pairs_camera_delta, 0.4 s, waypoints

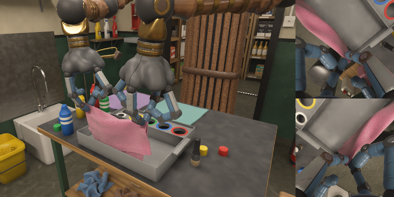R -186 17 660, 10 95 31, -56 31 -77, 1, tips 0 1 172, 34 0 132, 1 21 181, -34 0 132. L -15 59 540, -10 90 43, 57 -30 77, 0, tips 0 16 182, 35 0 132, 0 -3 172, -34 0 132. Base. Camera 428, 0 -93 -37

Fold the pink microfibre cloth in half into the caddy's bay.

R: position x=+0 y=+0 z=+0 rotation rx=+0.0 ry=+0.0 rz=+0.1 grip=-1 thumb thumb_x=+0 thumb_y=+3 thumb_z=-2 index index_x=-1 index_y=+0 index_z=+1 middle middle_x=-1 middle_y=-13 middle_z=-6 ring ring_x=+0 ring_y=+0 ring_z=+1 | L: position x=+0 y=+0 z=+0 rotation rx=-0.4 ry=-0.1 rz=+0.3 thumb thumb_x=+0 thumb_y=-12 thumb_z=-6 index index_x=+0 index_y=+0 index_z=+0 middle middle_x=+0 middle_y=+7 middle_z=-4 ring ring_x=+0 ring_y=+0 ring_z=+1 | base forward=+0 left=+0 turn_left=+0.0
